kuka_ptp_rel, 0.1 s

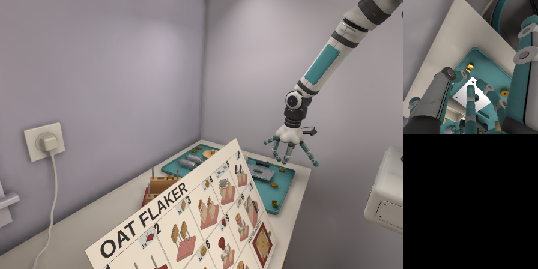R joints 16 23 128 -6 25 -97, 467 -129 852, 7 -6 -100, 7 100 -6, 21, tips 0 -18 147, 113 -36 129, 11 15 147, -11 15 147, -113 -37 129. Torso joints 661. Base. Camera 166 722 1259, 62 -70 -36, -73 -68 4

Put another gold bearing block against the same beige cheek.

PTP_REL {A1 -0.32, A2 0.91, A3 -0.50, A4 -1.84, A5 0.18, A6 -4.09}
